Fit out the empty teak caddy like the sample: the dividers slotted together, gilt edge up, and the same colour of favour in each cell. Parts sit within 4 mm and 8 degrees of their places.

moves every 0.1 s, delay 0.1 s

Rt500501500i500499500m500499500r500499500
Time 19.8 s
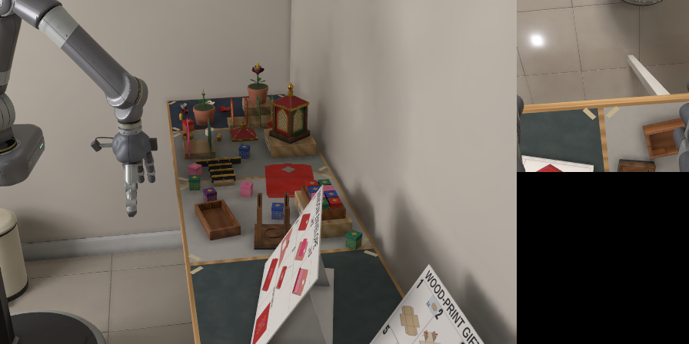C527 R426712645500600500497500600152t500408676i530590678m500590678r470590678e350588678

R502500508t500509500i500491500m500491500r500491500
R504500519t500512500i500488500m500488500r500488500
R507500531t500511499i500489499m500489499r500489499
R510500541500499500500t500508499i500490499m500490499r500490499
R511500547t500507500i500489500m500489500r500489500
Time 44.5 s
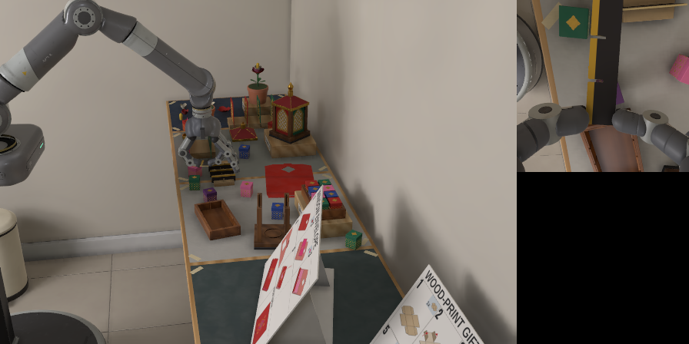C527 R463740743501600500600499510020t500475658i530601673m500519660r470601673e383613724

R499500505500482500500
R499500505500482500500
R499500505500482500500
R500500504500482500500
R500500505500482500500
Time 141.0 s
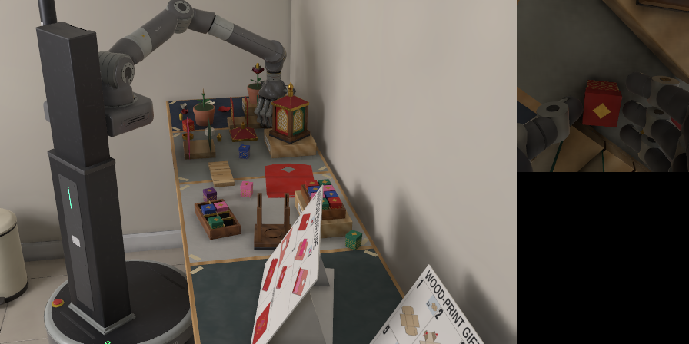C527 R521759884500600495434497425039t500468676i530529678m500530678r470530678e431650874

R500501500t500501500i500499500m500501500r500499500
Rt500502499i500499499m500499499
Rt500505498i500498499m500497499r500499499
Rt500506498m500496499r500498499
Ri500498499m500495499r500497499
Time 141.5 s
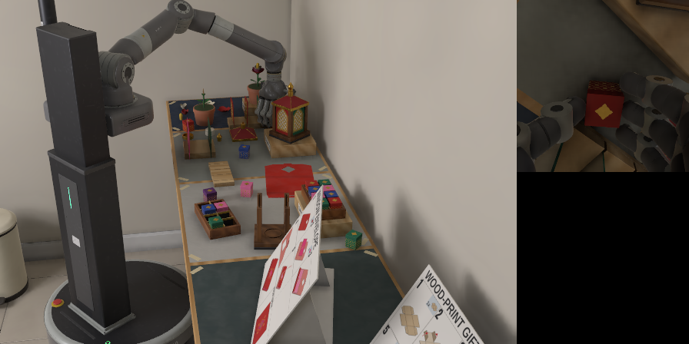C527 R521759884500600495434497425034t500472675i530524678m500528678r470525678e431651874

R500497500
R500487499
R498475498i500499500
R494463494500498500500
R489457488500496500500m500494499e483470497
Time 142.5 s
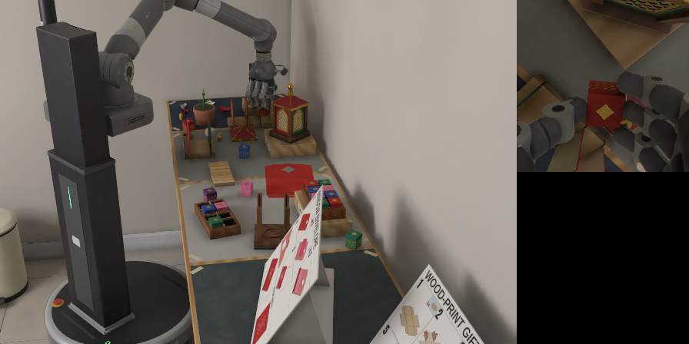C527 R509734871501600495447497415032t500473675i530522677m500528678r470523677e418626869

R469498456499485501500
R474500453499486501500
R479500451499486501500
R484500449498486501500
R488500448498486501500
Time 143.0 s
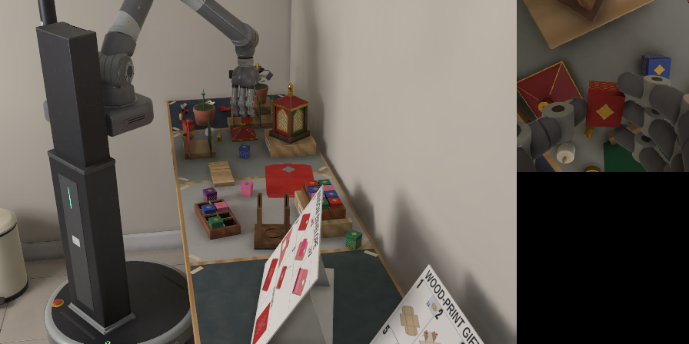C527 R494733845502600496473496404032t500473675i530522677m500528678r470523677e411609858

R492500448499486500500
R494500447499486500500
R496500447499486501500
R497500447499486501500
R497499447499486500500
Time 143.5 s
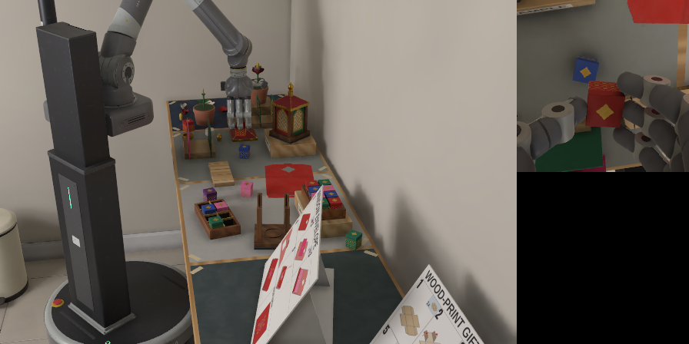C527 R489733813503600495503495400032t500473675i530522677m500528678r470523677e419597838

R496499447499486500500
R496500447499486500500
R497500447499487500500
R497500447499487500500
R497499447499488500500
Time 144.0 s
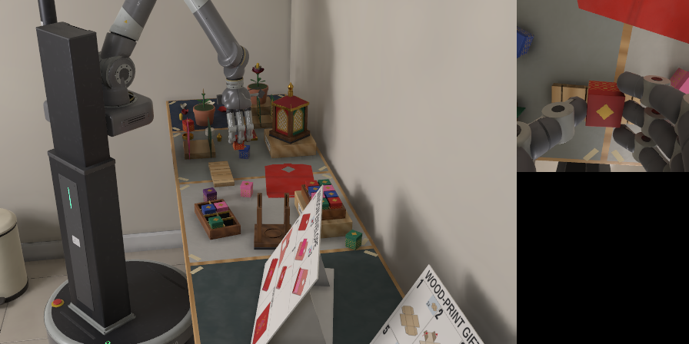C527 R488733786504600495527494404032t500473675i530522677m500528678r470523677e425594824

R497499447500492500500
R497500448500495499500
R497500447
R497499447
R497499447
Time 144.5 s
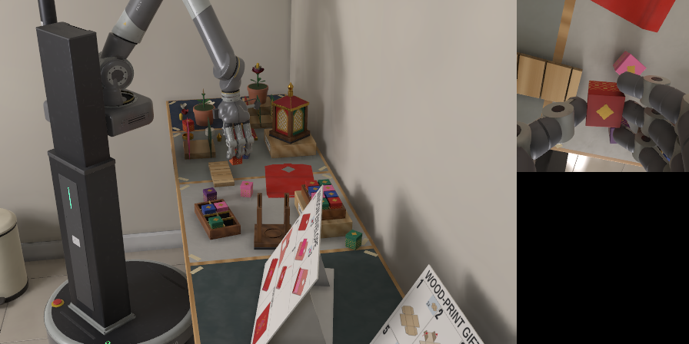C527 R487733753506600496541493409032t500473675i530522677m500528678r470523677e435594804

R496500448
R496500447
R497500447
R497500447
R496501447
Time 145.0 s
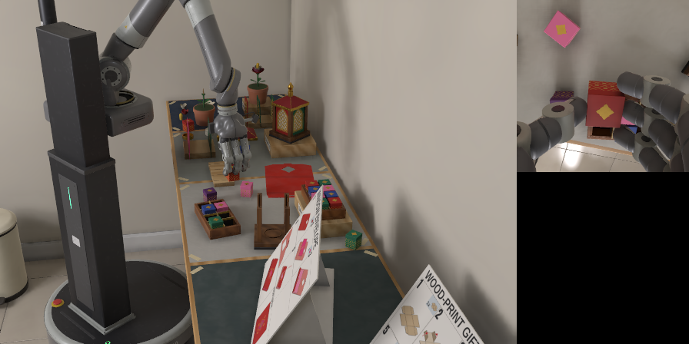C527 R485733726506600496541494409032t500473675i530522677m500528678r470523677e442598791

R497503449
R497506452
R497510459
R498514467
R499518477
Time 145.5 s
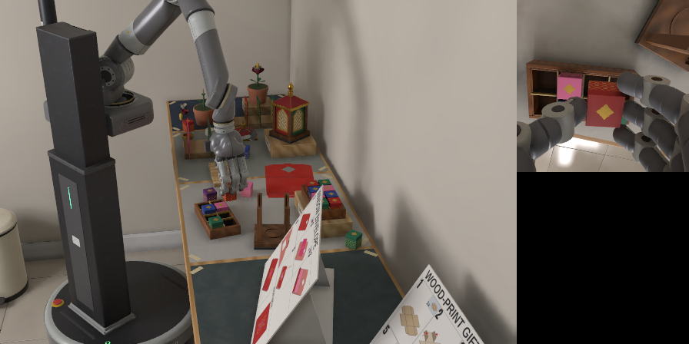C527 R484736699506600496541494409032t500473675i530522677m500528678r470523677e449607774

R499519487
R499515494
R500511498t500503500m500493498
R500506500
hold
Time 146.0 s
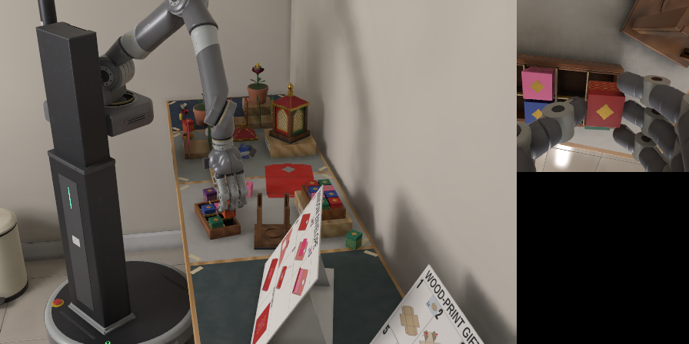C527 R484745692506600495541493409032t500473675i530522677m500528678r470523677e453613766

hold
hold
Rt500505498i500499500r500499500
R500501500501500501500
R500504500502501502500
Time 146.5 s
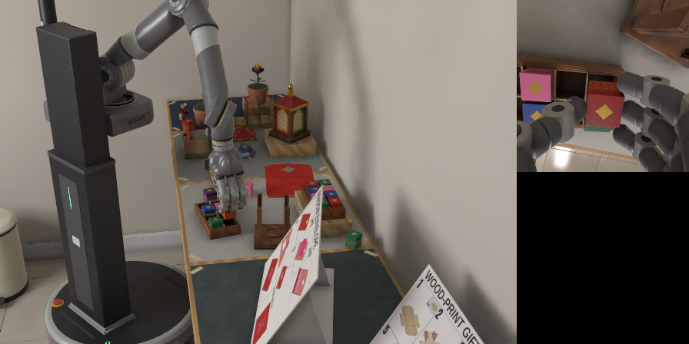C527 R484745692506600495541493409032t500473676i530522677m500528678r470522677e453613766

R501507499501501502500
R501509499
R500509500
R499508500
R500508500
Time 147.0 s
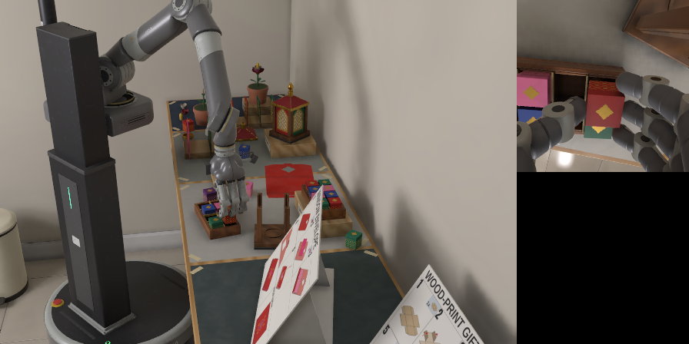C527 R484750691504600497540495408032t500473675i530521677m500528678r470522677e455617765

R500509500
R500507500
hold
hold
hold
Rt500502500m500496499
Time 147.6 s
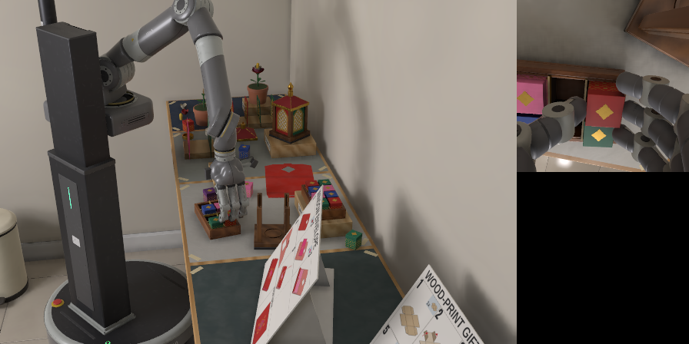C527 R484753691504600497540495408032t500473675i530521677m500528678r470522677e456619764

R500499500t500500501m500499500
R500498500t500498500i500502500m500502500r500502500
R500498500t500498499i500503500m500503500r500503500
Rt500496499i500505500m500504500r500505500
Rt500495500i500508501m500505500r500507501
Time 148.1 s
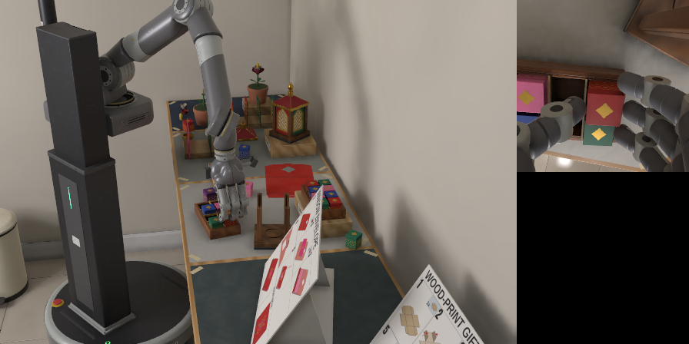C527 R484752691504600496540495408038t500470675i530524677m500531678r470525677e456618764

Ri500508501m500502500r500507501
hold
R500497501m500499500r500503500
R500487502t500499500i500502500r500502500
R499475506t500499500
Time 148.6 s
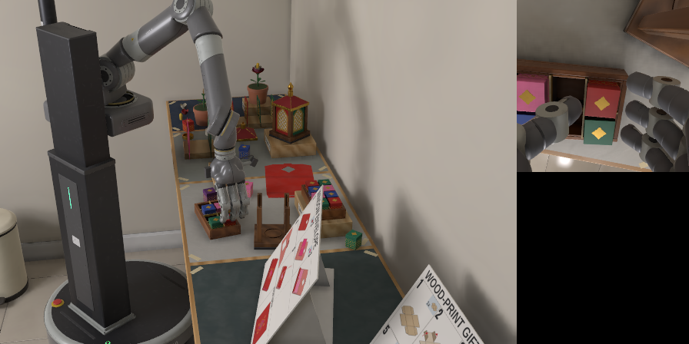C527 R484751691504600497540495408043t500467675i530531678m500533678r470531678e456618764

R499467517e490480522
R500465529
R500471541
R499480548501499500500
R498488552
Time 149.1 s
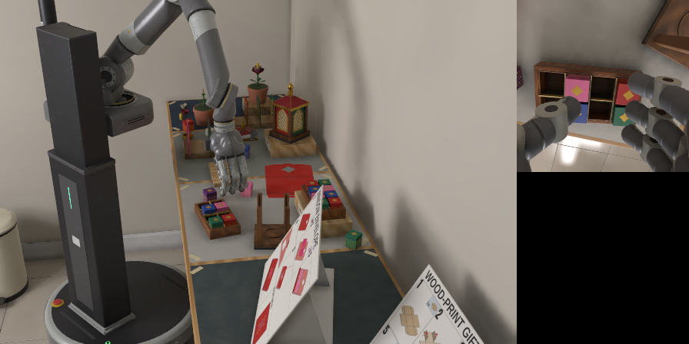C527 R484735706505600496540495409044t500466675i530532678m500533678r470532678e449606777

R498494553501498501500
R499498554
R499500554501499500500
R499500554
R499500554501499500500
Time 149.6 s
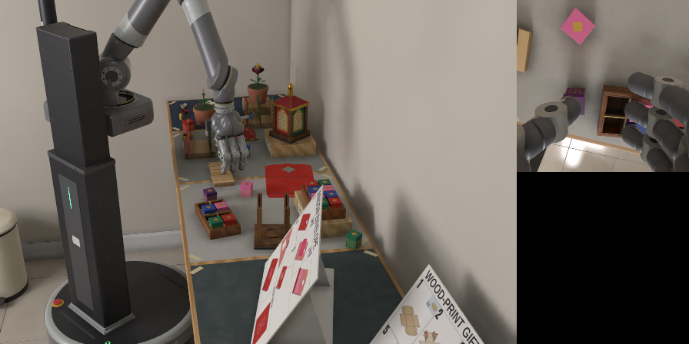C527 R482732739505600497542495409044t500466675i530532678m500533678r470532678e435594797

R499500554501498500500
R499500554
R499500554501499500500
R499500553501498499500
R497500553
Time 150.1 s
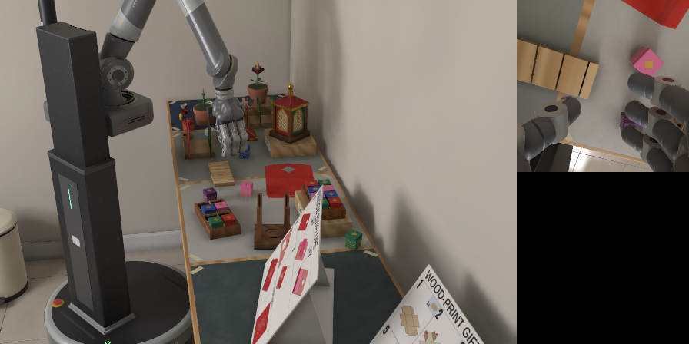C527 R481732767506600498544496411044t500466675i530532678m500533678r470532678e426590807

R495500553
R493499554501499500500
R491499553501498500500
R487500552501498500500
R485500551
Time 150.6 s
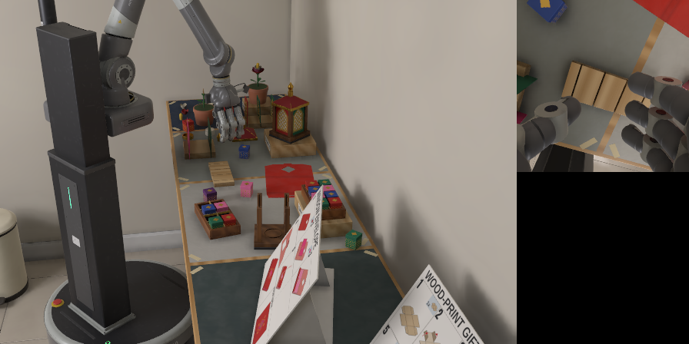C527 R476732800507600499547496412044t500466675i530532678m500533678r470532678e412586817

R482500550501499499500
R479500550501498499500e476497510
R477500548
R477500548501499500500
R476500548501499500500
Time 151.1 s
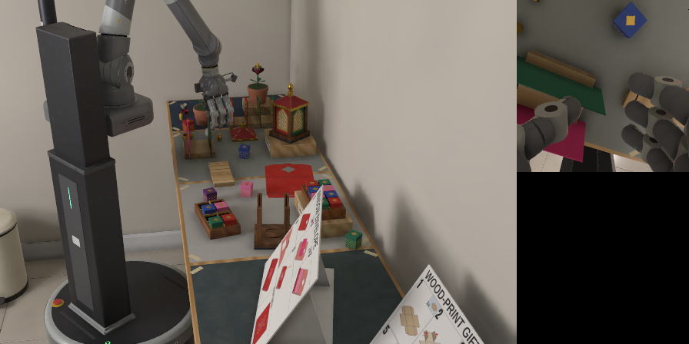C527 R466732825508600499549495413044t500466675i530532678m500533678r470532678e401585822

R476499548501498500500
R476499549
R476500548501499500500
R477500548501499500500
R477500548501498500500
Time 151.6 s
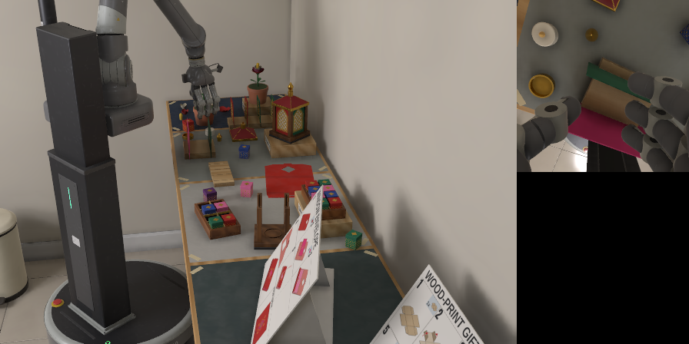C527 R452732851508600500551496414044t500466675i530532678m500533678r470532678e390586828

R476502548501498500500
R476504548
R478509546501499500500
R480515542
R483521534501499500500
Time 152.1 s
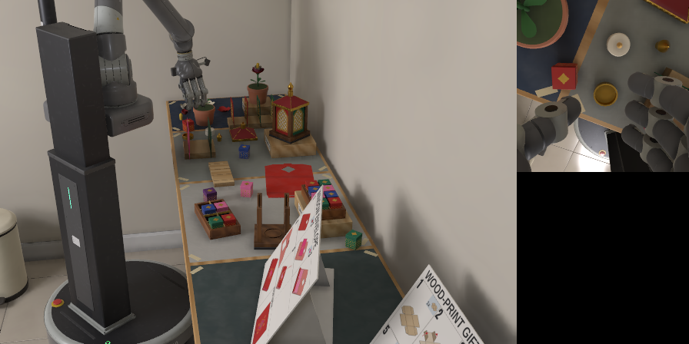C527 R438735878509600500553495415044t500466675i530532678m500533678r470532678e380591839

R488524525
R493524514
R497523507502499500500
R499518502
R500512500
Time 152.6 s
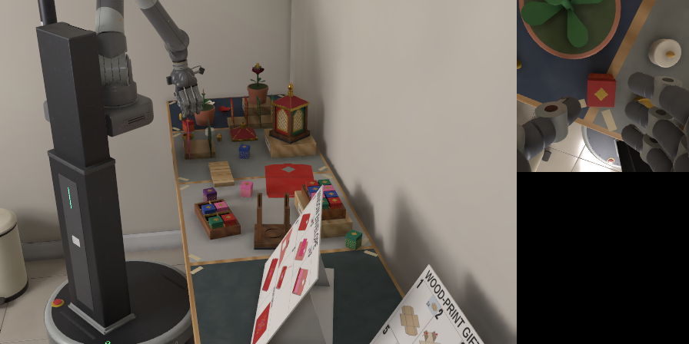C527 R433748888509600502554496416044t500466675i530532678m500533678r470532678e378600853

hold
R500501500500500500500
hold
hold
R501507499
R501514499
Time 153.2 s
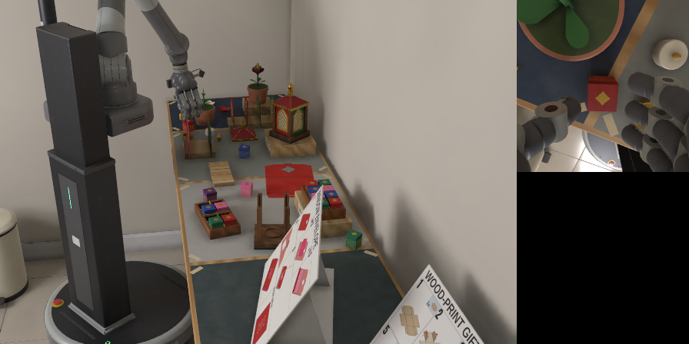C527 R433751888509600502554497416044t500466675i530532678m500533678r470532678e380602855

R501515499
R500512500
R500509500
R500507500
hold
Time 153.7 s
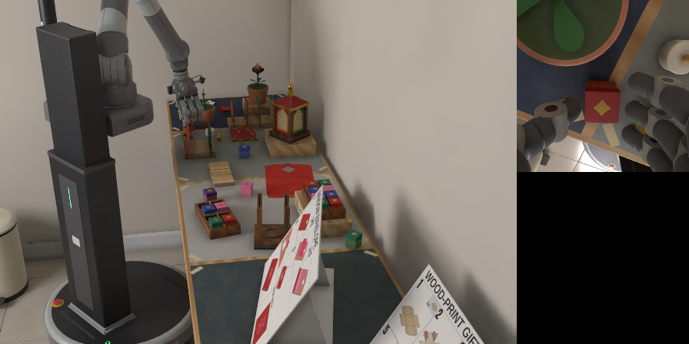C527 R433758888509600502554496416044t500466675i530532678m500533678r470532678e383605859

hold
hold
R500500500t500504500i500496500m500495500r500496500
R501501500
Rt500504500i500496500m500495500r500496500
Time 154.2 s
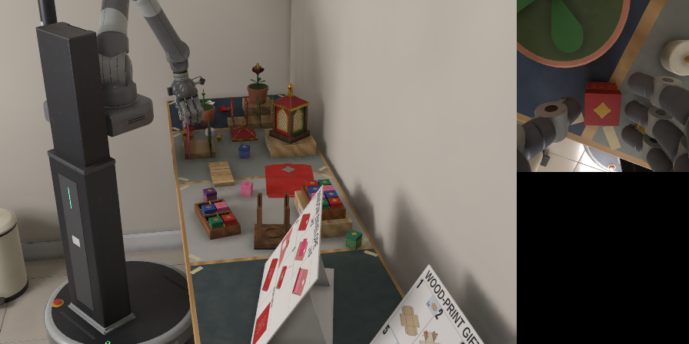C527 R433758888509600502554496416040t500467675i530531678m500531678r470531678e383605859

R500501500t500504500i500496500m500495500r500496500
Rt500504500i500496500m500496500r500496500
Rt500499500i500501500m500499500r500501500
Rt500502499i500501500m500499499r500501500
Rt500505499i500499500m500497499r500499500
R500498500
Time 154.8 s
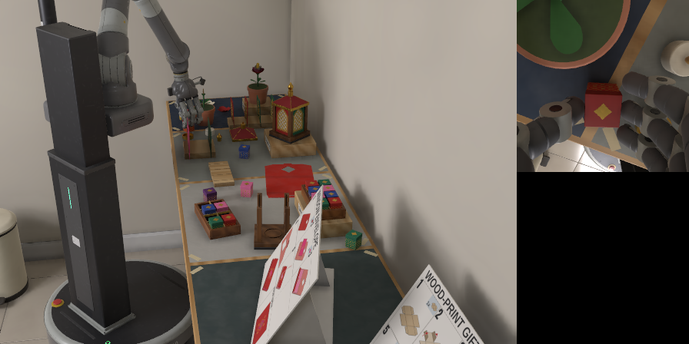C527 R433759888509600502554496416034t500470675i530527678m500527678r470527678e384605860

R501487499m500496499r500497499
R502474498500501500500t500505499i500498500m500494499
R508463495t500505499r500498500
R516458490i500498500
R526462484m500493498r500498500
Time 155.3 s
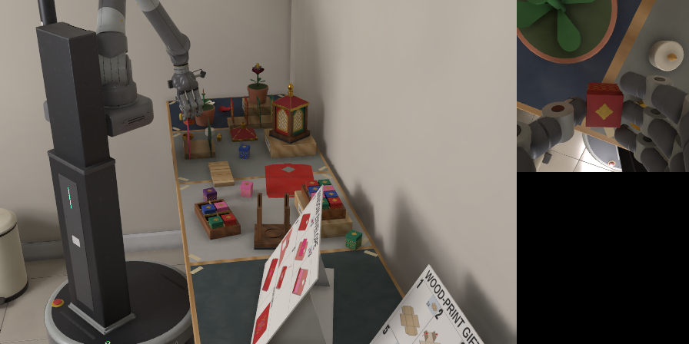C527 R436746887509600502553497415032t500473675i530524678m500528678r470524677e380597849

R535470478499501500500t500505499m500492498
R542480475499502500500i500499500
R545488473
R545494470499502500500
R543498468
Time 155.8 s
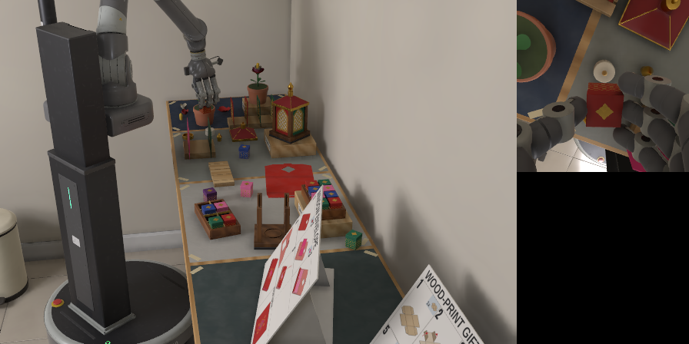C527 R457733874509600501551496414032t500473675i530523678m500528678r470523677e391593843

R538500464500502500500
R532500458
R523500452500502499500
R514500449
R506499448499502499500
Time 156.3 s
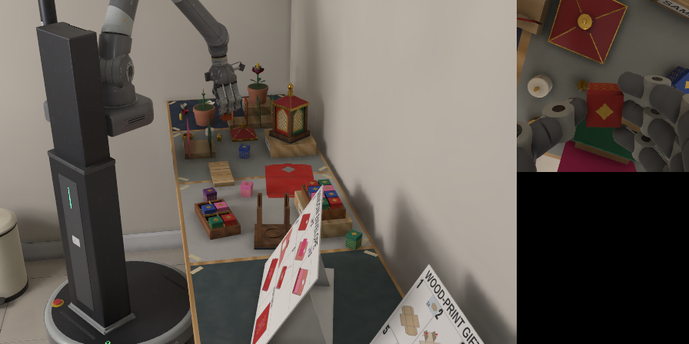C527 R475733851509600501548497412032t500473675i530523678m500528678r470523677e403591836

R500499447
R496500447499501500500
R495500447499502500500
R494500446
R493500447499502500500
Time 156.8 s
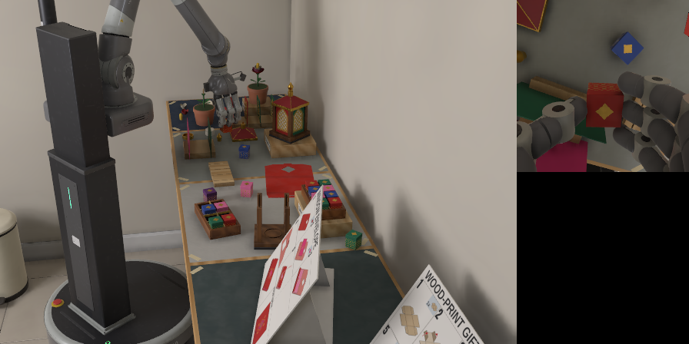C527 R475733824510600500546496411032t500473675i530523678m500528678r470523677e406587825

R493500447
R494500447499502500500
R494500447499502500500
R494500446499502500500
R494500446499502500500
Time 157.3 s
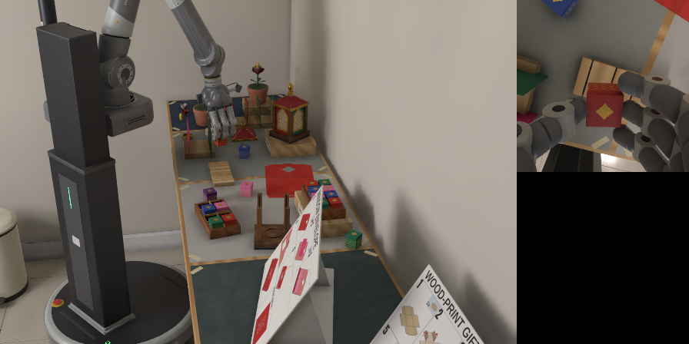C527 R472733794510600500543495410032t500473675i530523678m500528678r470523677e409584811

R494501447499502500500
R494501447
R494500447499502500500
R494500447
R494500447499502501500
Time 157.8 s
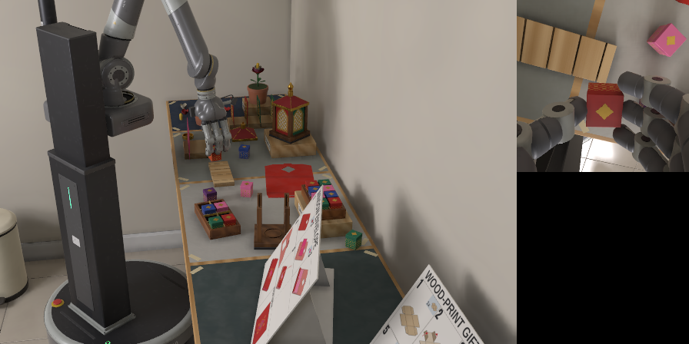C527 R469733763510599499540495408032t500473675i530523678m500528678r470523677e416585801

R494500447499502501500
R494501447499502500500
R494503448
R494505451499501500500
R495510458
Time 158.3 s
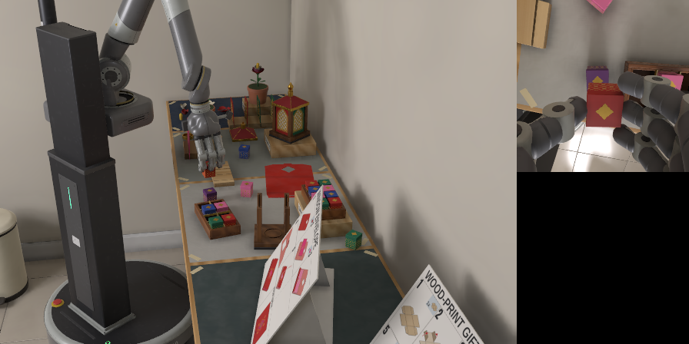C527 R465734731510600498537495407032t500473675i530523678m500528678r470523677e429590787

R496514466499501500500
R497518476
R498519486
R499515494
R500511498500501499500
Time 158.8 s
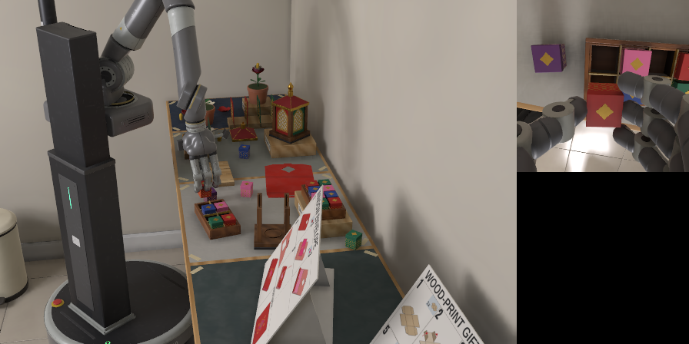C527 R464742717509600498536495407032t500473675i530523678m500528678r470523677e437597777

R500506500
hold
hold
hold
R500502500499500500500
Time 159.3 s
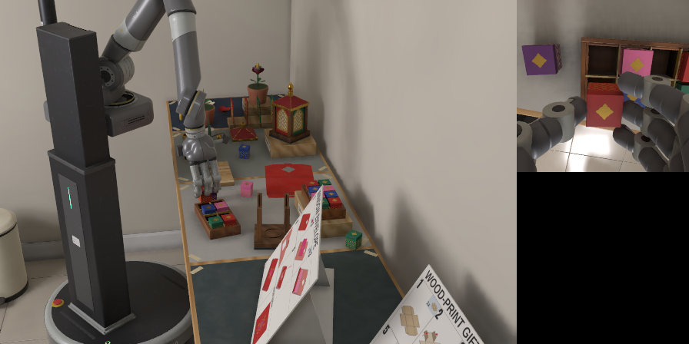C527 R464745716510599498535494407032t500473675i530523678m500528678r470523677e438598775

R500505501
R500508501499500501500
R500509500
R501508500
R500507500e506505497
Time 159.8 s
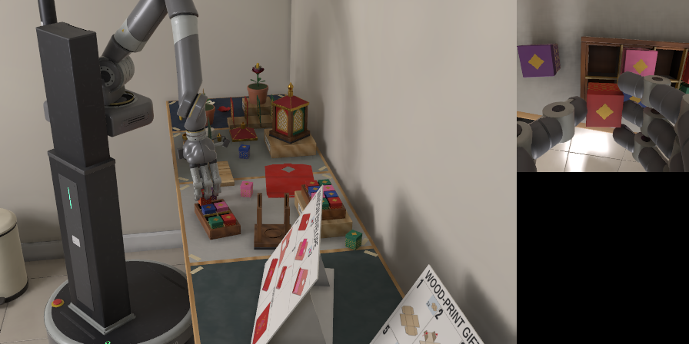C527 R464749717509600496535493407032t500473675i530523678m500528678r470523677e441600774

R500509500e506505497
R500510500e504505495
R500506500e502503496
Re500500499
hold
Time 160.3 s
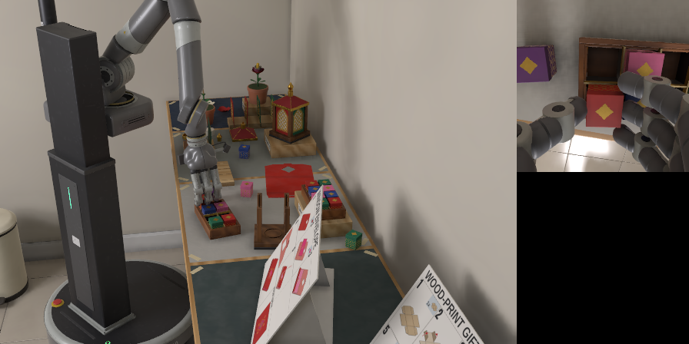C527 R464753716509600496535493407032t500473676i530523678m500528678r470523677e443602772

hold
Rt500504499m500494499
R500499500t500501500m500498500
Rt500499500i500501500m500501500r500501500
R500499500t500498500i500503500m500502500r500503500
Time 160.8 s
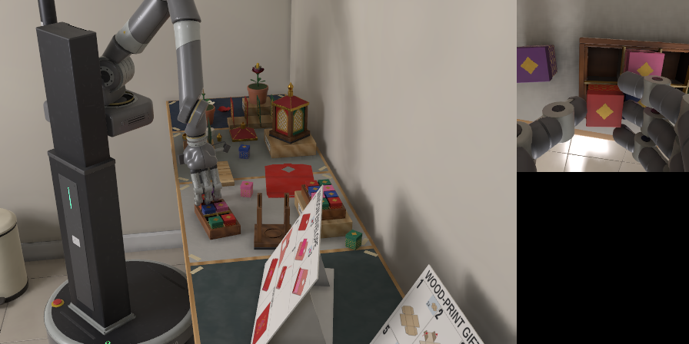C527 R464753716509600496535493407033t500472676i530523678m500529679r470523677e443602772

Rt500496500i500504500m500503500r500504500
Rt500495500i500505500m500504500r500505500
Rt500495500i500507500r500507500
Rm500501500r500506501
R500499501m500500499
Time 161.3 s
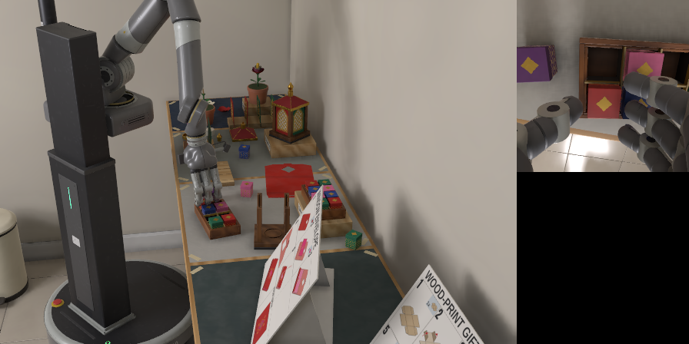C527 R464753716509600496535493407043t500467676i530530678m500533679r470530677e443602773

R502493507500499500500
R504486516500498500500t500499500
R508487530500495500500
R511493542500491501500
R514497548500487501500
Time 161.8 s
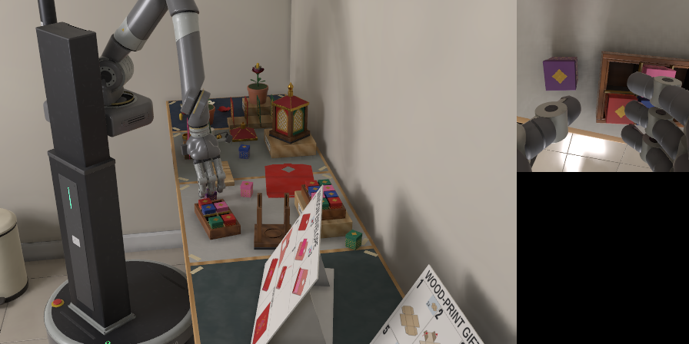C527 R466748726509600497541493409044t500466676i530532678m500533678r470532678e440598779

R515499550500485501500
R514500551500485502500
R514500551500484502500
R515500551500484501500
R515500550500485501500
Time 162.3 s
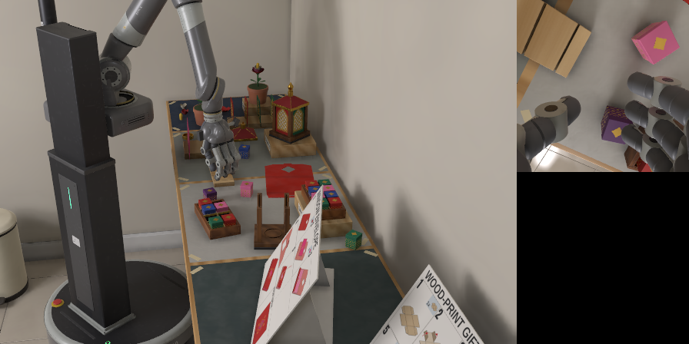C527 R474747755507600498566494425044t500465676i530532678m500533678r470532678e436594794

R514500550501485501500
R514500551501484501500
R514500551500484501500
R514500550499485501500
R515500550500485501500
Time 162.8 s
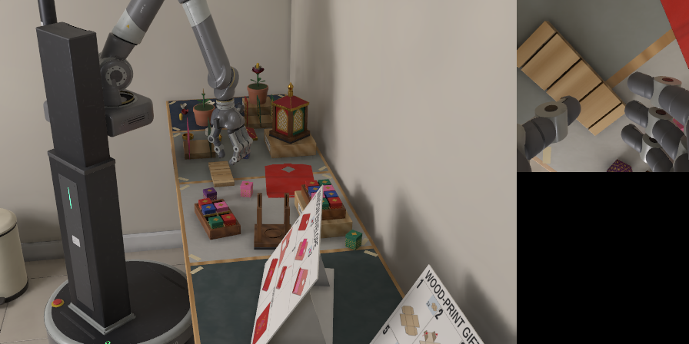C527 R482747783505600499585495448044t500465676i530532678m500533678r470532678e433594807

R515500551500485501500
R514499549500485501500
R513500547500486500500
R511501541500488500500
R510501535500490500500
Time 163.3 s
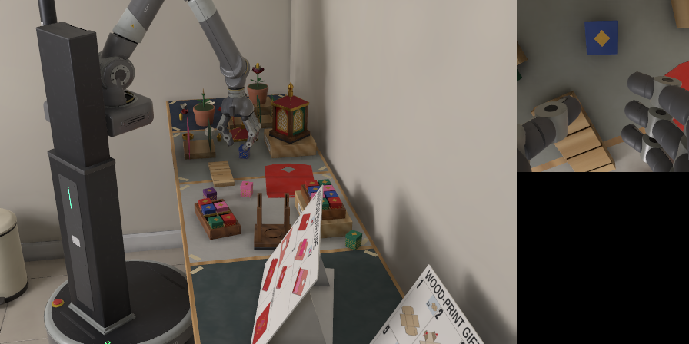C527 R489747811504600500596496474044t500465676i530532678m500533678r470532678e432596821

R509502529500494500500e501507517
R507504524500497500500
R504506515500498500500
R502507508
hold
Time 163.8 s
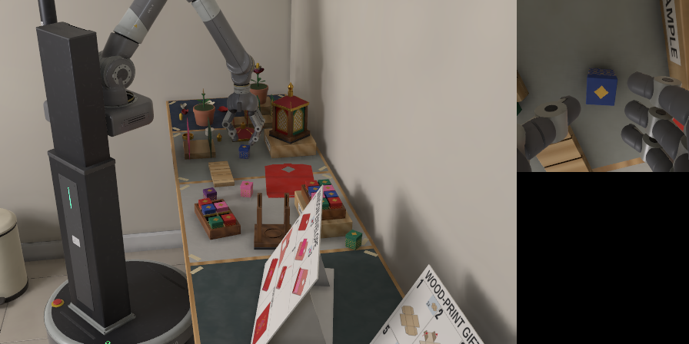C527 R493750824503600499598496483044t500465676i530532678m500533678r470532678e432600829

hold
R500500500
hold
R500501500
R500506500
R500513500500502500500
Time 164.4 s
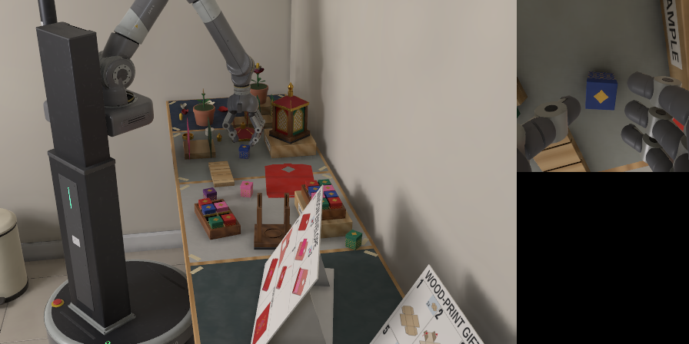C527 R493751824504600499598496482044t500465676i530532678m500533678r470532678e433601830

R500515500
R500513500500501500500
R500509500501501500500
R500507500
hold
